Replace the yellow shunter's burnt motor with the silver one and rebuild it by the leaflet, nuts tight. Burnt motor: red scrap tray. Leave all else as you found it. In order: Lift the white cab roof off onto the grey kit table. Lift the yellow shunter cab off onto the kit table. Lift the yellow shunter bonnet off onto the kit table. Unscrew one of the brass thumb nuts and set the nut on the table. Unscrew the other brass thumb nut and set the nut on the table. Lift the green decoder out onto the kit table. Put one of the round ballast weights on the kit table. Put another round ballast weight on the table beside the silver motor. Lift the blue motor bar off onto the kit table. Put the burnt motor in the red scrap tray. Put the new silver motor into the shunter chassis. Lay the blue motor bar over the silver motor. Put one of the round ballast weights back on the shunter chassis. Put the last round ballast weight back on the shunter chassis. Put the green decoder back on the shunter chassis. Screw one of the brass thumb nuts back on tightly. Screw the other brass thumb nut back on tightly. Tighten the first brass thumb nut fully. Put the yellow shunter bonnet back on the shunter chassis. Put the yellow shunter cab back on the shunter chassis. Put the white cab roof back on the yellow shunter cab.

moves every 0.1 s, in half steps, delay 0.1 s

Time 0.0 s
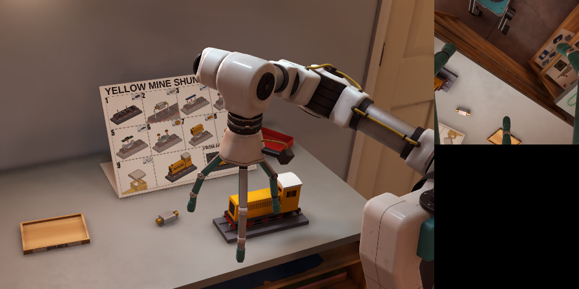C529 R518663468500600500416500446175t500404700i583548700m417548700e564623536

R501498497
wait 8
R501500502500502500500
R509506520500514500500t500506500i495497500m505497500e525484525
R519514546500528500500t500512500i490494500m510494500e554462550
R534520577500548500500t500512500i490494500m510494500e588438574
R546524601500562500500t500511500i491495500m509495500e608444587
R551526616500572500500t500511500i490495500m510495500e613466587
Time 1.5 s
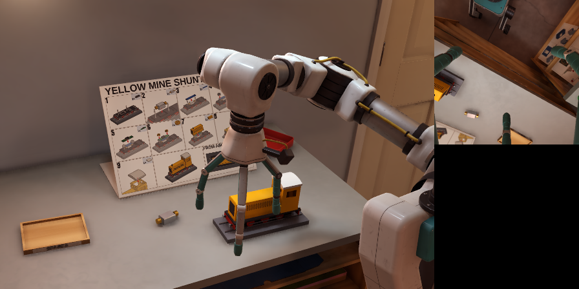C529 R520665473500600500410500456157t500415700i574542700m426542700e571618542

R552528620500574500500t500511500i490495500m510495500
R553526622500576500500t500511500i491495500m509495500
R553524622500576500500t500511500i491494500m509494500
R553520622500576500500t500511500i491494500m509494500
R552518620499576498500t500511500i490494500m510494500
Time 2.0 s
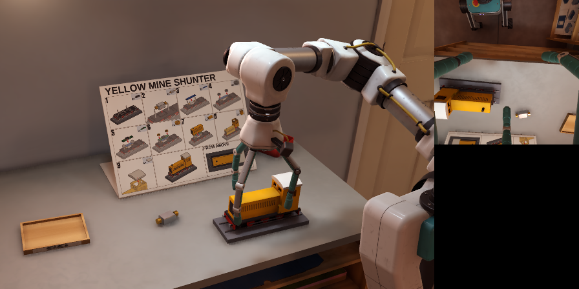C529 R530670497499600500400499505124t500433700i559535700m441535700e592615559

R550516620499576498500t500511500i490494500m510494500
R550514620501576497500t500511500i490494500m510494500e609514544
R550512620502576499500t500511500i490494500m510494500e609508536
R550510620502576499500t500506499e607510530
R550508620502576499500t500521496i473485495m526485495e605508525
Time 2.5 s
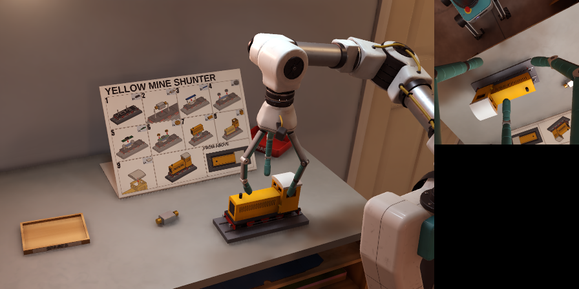C529 R540674522500600500416500554087t500451700i544525700m456525700e614618569

R549506619500574500500t500501500i498499500m502499500
R544502608500566500500
R537498587502554499500
R524498555502536499500
hold
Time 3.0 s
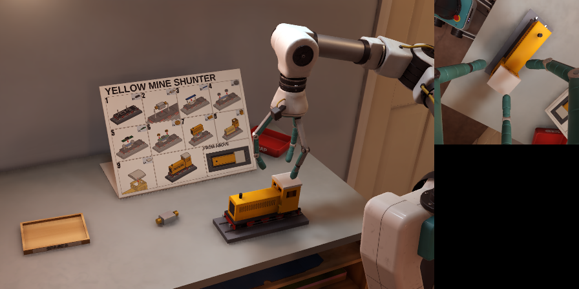C529 R549675545499600499451500587076t500455699i538522700m462522700e632620573

R502498508
hold
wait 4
R498496494
hold
hold
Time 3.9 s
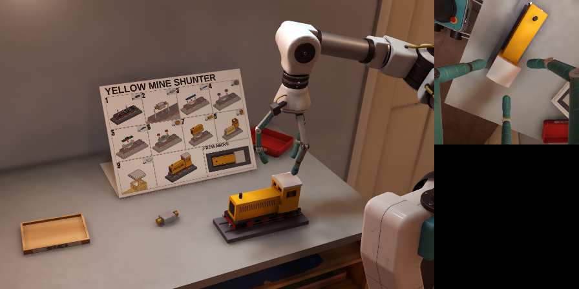C529 R551675549500600500458500591077t500455700i539522700m461522700e634620573

hold
hold
R512526504500502500500
R524552509
R525568511
R516562505500502500500
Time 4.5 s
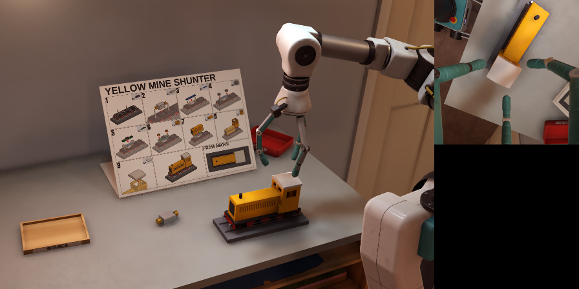C529 R552678549500600500459500591077t500455700i539522700m461522700e636622574

R506548500
R501536497
R499522496
hold
hold
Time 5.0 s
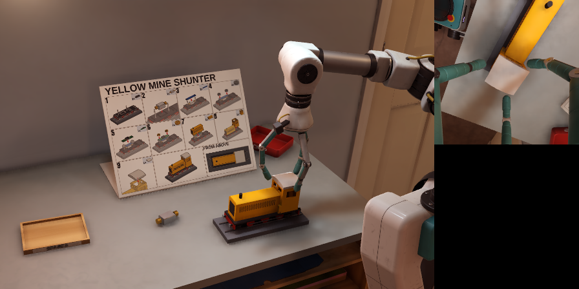C529 R554688550500600500459500591077t500455700i539522700m461522700e639627575

hold
hold
Rt500506500i495497500m505497500
Rt500511500i490494500m510495500
Rt500512500i489494500m511494500
Rt500502500i498499500m502499500
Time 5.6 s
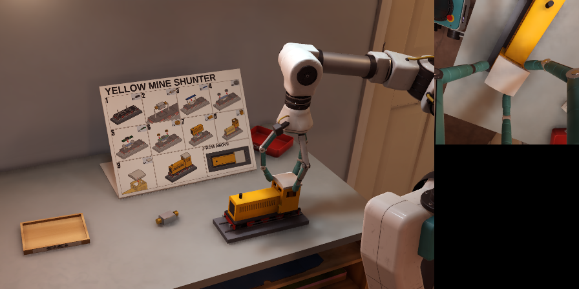C529 R554689550500600500459500591062t500463700i533519700m467519700e638628575

Rt500503499i494497498m507496498
Rt500507498i488494497m512493497
hold
Rm511495498
hold
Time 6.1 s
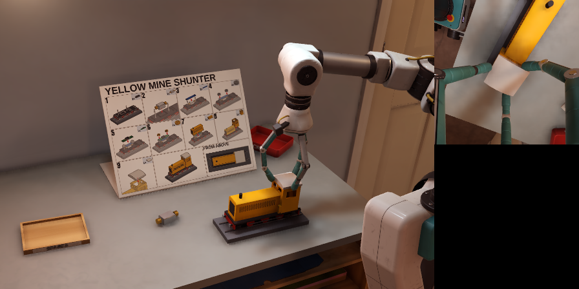C529 R554689550500600500459500591057t500466699i531517699m469517699e638628575

Rm512495498
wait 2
R499476498
R501456502e504474494
R501442516e511472494
R504446537
R508478569
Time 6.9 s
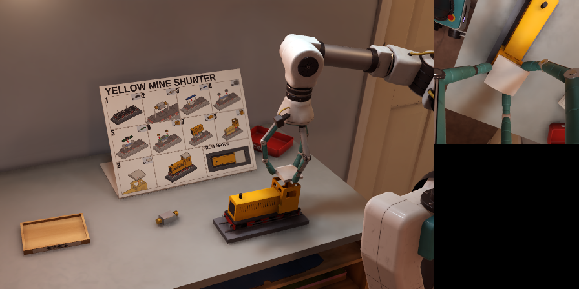C529 R554683552500600500459500591057t500466699i531517699m469517699e639625574

R511512597
R517544615
R516564621
R516576621
R515582617
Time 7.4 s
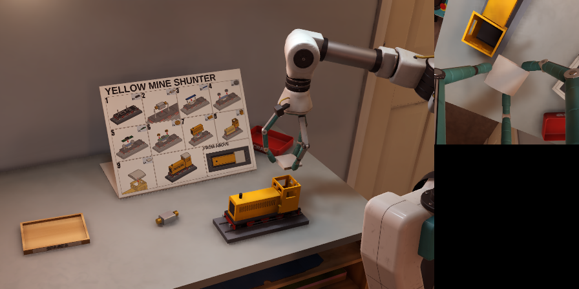C529 R556688572500600499459501591057t500466699i531517699m469517699e644628575

R517588615
R515592609
R513596599e501538504
R511596585e497538503
R509582558
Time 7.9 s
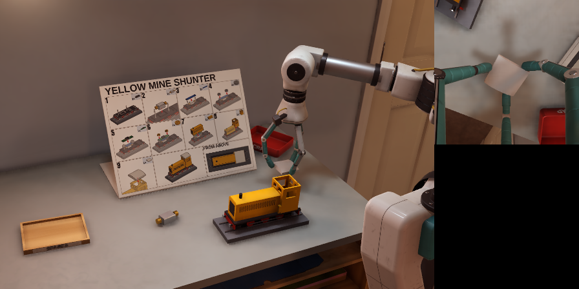C529 R559706594500600499459501591057t500466699i531517699m469517699e646637576

R504562532
R501536510
R501516502
Ri488496498m512496498
hold
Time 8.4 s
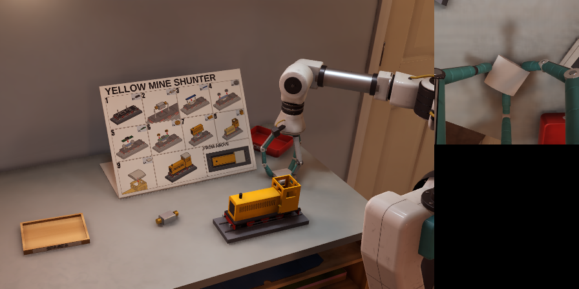C529 R560716600500600500459500591057t500466699i531517699m469517699e646641576

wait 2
Rt500503500i494498499m506498499
Rt500499500i500499500m500499500
Ri501500500m499500500
R499492496t500498500i501501500m499501500
R499466496t500498500i502502500m498502500
R498434494t500497500i502502500m498502500
R496402480t500492500i506504500m494504500
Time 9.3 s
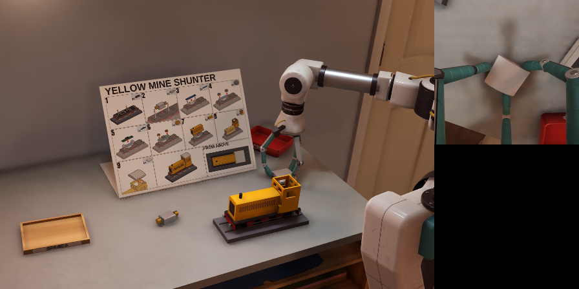C529 R560716600500600500459500591062t500464699i533518699m467519700e646641576

R494384462t500492500
R491384435
R490394411t500498501
R487414391
R485432377
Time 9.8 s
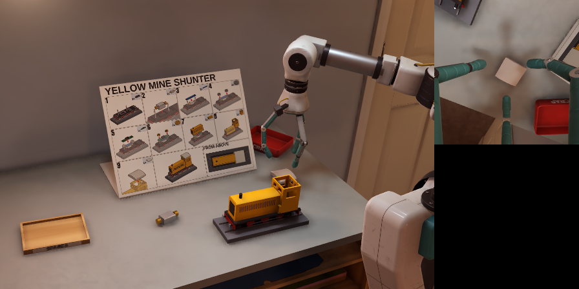C529 R559696592499600500459499591077t500455699i539522699m461522700e646633575

R484448368e486470496
R482458363
R484468360
R485476364
R487492382
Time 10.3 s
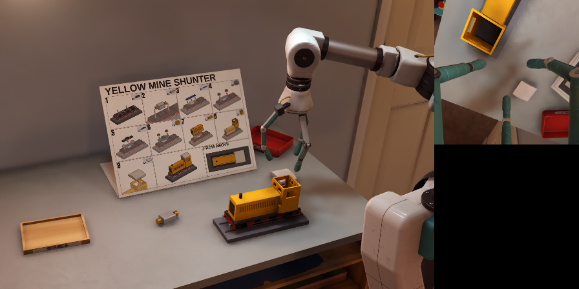C529 R556685567500600501459499591077t500455700i539522699m461522699e643626575

R489504409
R494510443
R496506470
hold
hold
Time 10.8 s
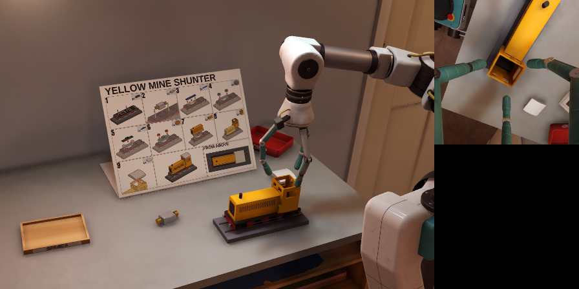C529 R554685550500600501459499591077t500455700i539522699m461522699e639625574

hold
hold
R499520498t500503500i497498500m503498500
R499538498500498500500t500507499i491495499m509495499
R499540498t500502500i497499500m503498500
Rt500498500i502501500m498501500
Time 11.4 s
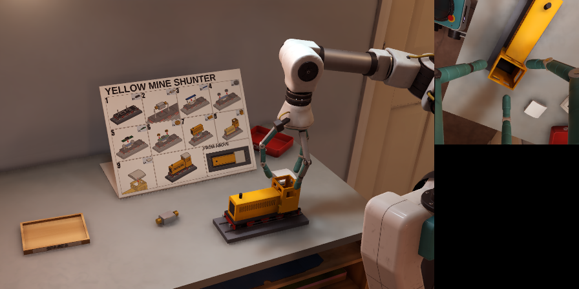C529 R554688550500600500459500591070t500458700i536520699m464521699e639627575

hold
hold
hold
hold
Rt500506500i495498500m505497500
Rt500511500i490495500m510495500
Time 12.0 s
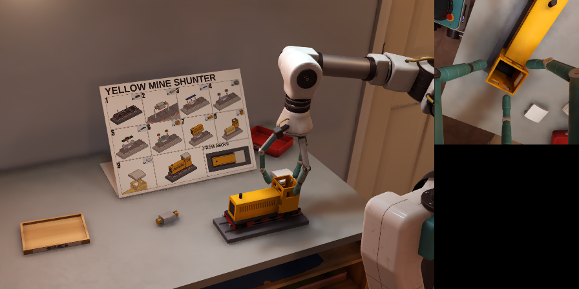C529 R554691550500600500459500591073t500457700i537521699m463521699e639629575

Rt500512500i490494500m510494500
Rt500511500i490494500m510494500
Rt500502499i496498499m504498499
Rt500506498i491495498m510495498
Rt500507498i489494497m511494497
hold
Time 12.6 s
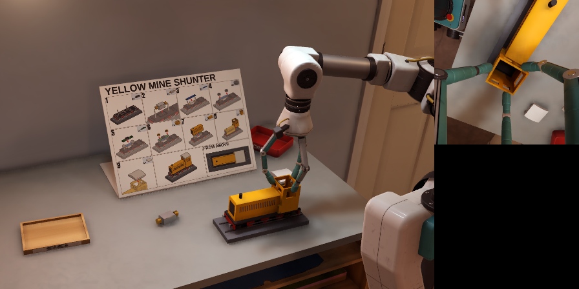C529 R554691550500600500459500591054t500468699i530517699m470517700e639629575

hold
R504486499
R509476501
R516466503
R523466507e528486497
R541476516e547494497
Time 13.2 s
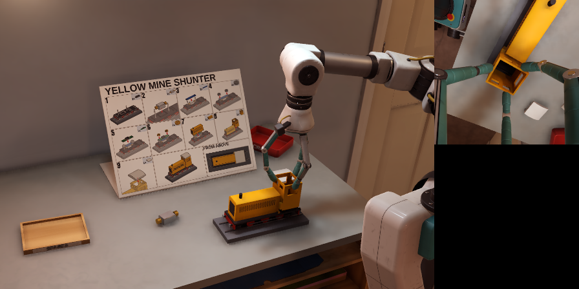C529 R555688551500600500458500591053t500468699i529517699m471516699e640628575

R562490524e570504496
R587510535e599518493
R608530540e622532487
R618544545499500498500e630538480
R623552548e638542472
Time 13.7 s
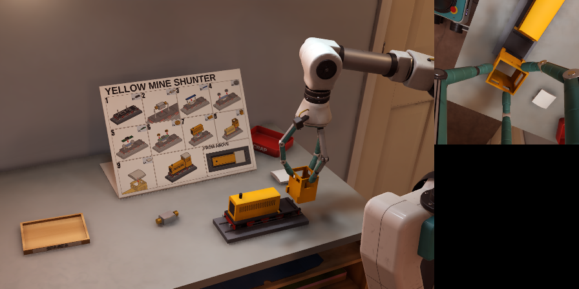C529 R568687556500600500459500591053t500468699i529517699m471516699e654628574

R616554546t500506498i489495497m511495497e630542466
R605554539e614538463
R576550528
R545540517
R521526506
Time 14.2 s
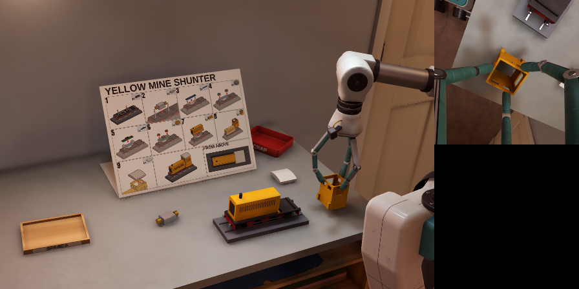C529 R590698565500600499459500591053t500468698i529517699m471516699e678636568

hold
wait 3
Rt500504499i492497498m509497498
Rt500501500i497499500m503499500
Rt500499500i501500500m499500500
R497494499t500499500i501501500m499500500
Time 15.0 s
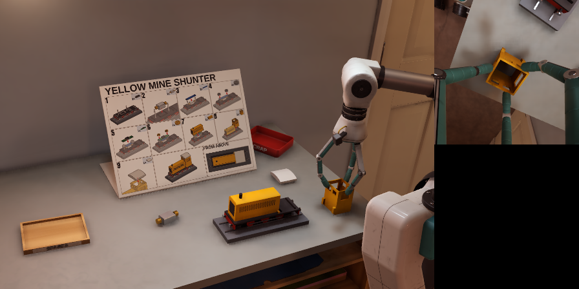C529 R593702566500600500459500591054t500468698i530517699m470517699e681637567

R497470497t500498500i501501500m498501500
R492446496t500498500i502501500m498501500
R468430485t500494500i504503500m495503500
R439432474t500492501i506504500m494504500
R405448462t500493501e405464531
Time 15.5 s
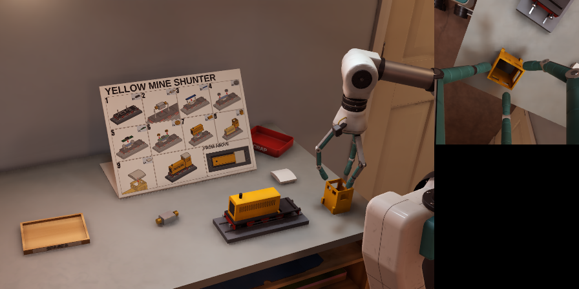C529 R591694566500600500459500591064t500463698i533519699m466519699e679635568

R381462453t500496501
R369474446t500498500
R363484442
R361490442
R359494443e360484508
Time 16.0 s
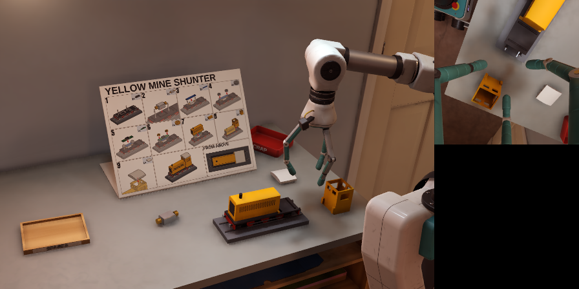C529 R567688557501600500459501591073t500457699i537522699m463521699e655629574

R359494443e363480499
R362496444e367484491
R373496447
R390496454
R426496467
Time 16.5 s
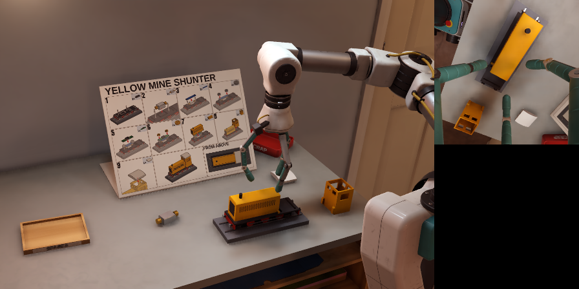C529 R540688546501600500459501591073t500457699i537522699m463521699e626625573

R460496481
hold
hold
hold
R499524498501502502500t500503500i498499500m502499500
